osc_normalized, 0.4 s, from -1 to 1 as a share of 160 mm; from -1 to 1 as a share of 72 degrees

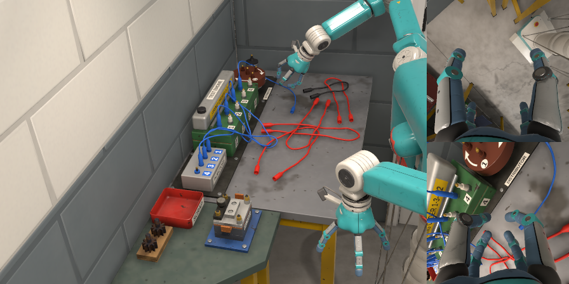R 417 -576 931, 54 -18 -82, -72 40 -56, 36, tips 0 -25 123, 25 0 123, 0 25 123, -25 0 123. L 328 346 984, 0 -1 -100, -1 -100 1, 126, tips 0 73 123, 73 0 123, 0 -73 123, -73 0 123. Base. Camera 528 1243 1881, 8 -83 -55, -100 -4 -9

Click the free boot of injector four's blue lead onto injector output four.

[-0.143, -0.048, -0.226, 0.215, 0.232, -0.245, 0.42, 0.000, 0.000, 0.000, 0.000, 0.000, 0.000, 0.000, 0.000, 0.000, 0.000, 0.000, 0.000, 0.000, 0.000, 0.000, 0.000, 0.000, 0.000, -1.00, 0.000, 0.000, 0.000, 0.000, 0.000, 0.000, 0.000, 0.000, 0.000, 0.000, 0.000, 0.000, 0.000, 0.000, 0.000]
